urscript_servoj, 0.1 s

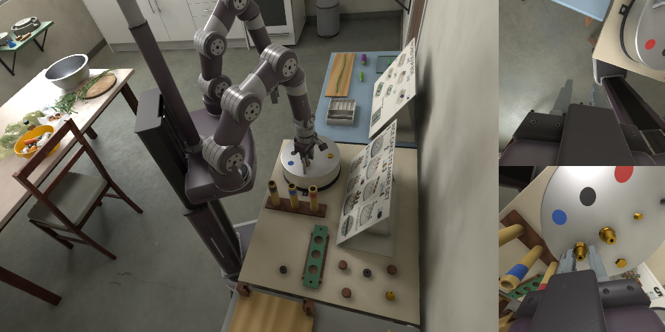R joints -30 41 18 113 1 8 -104, 345 -21 134, -1 0 -100, 74 67 -1, 28. L joints 27 12 27 127 1 14 -46, 291 306 228, 0 -1 -100, -31 -95 1, 36. Torso joints 827. Base. Camera 181 -862 1116, -6 67 -74, 97 -15 -21
servoj([-0.5283, 0.7136, 0.3226, 1.9650, 0.0251, 0.1455, -1.8081]) # right
rq_move(180) # right
servoj([0.4702, 0.2166, 0.4658, 2.2222, 0.0159, 0.2400, -0.8061]) # left
rq_move(158) # left
set_torso([0.827])
set_base([0.000, 0.000, 0.0000])

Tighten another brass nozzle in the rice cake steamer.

servoj([-0.5325, 0.7081, 0.3313, 1.9573, -0.0099, 0.1522, -2.2894]) # right
set_base([0.000, 0.000, -0.0001])
